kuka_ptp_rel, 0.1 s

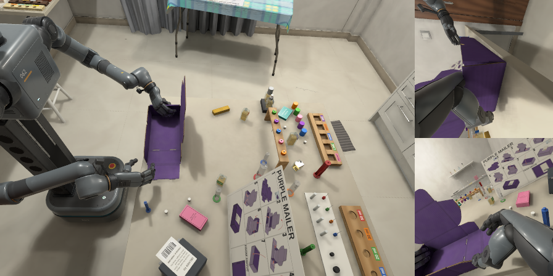R joints -16 43 0 123 67 -37 52, 519 -251 94, 24 87 -43, 94 -32 -11, 55, tips 16 11 124, 27 82 124, 6 83 125, -16 83 121. L joints 10 36 -32 112 34 -39 -62, 597 109 35, 78 4 -63, -5 100 0, 35, tips 17 -21 123, 26 -72 124, 6 -73 125, -15 -73 121. Torso joints 654. Base. Camera 719 -745 941, 6 60 -80, 100 -2 6

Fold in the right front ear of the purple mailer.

R: PTP_REL {A1 -0.09, A2 0.02, A3 0.08, A4 0.07, A5 0.08, A6 0.01, A7 -0.04}
R: GRIP(55.5)
L: PTP_REL {A1 -0.05, A2 -0.01, A3 0.01, A4 0.11, A5 -0.10, A6 -0.06, A7 0.05}
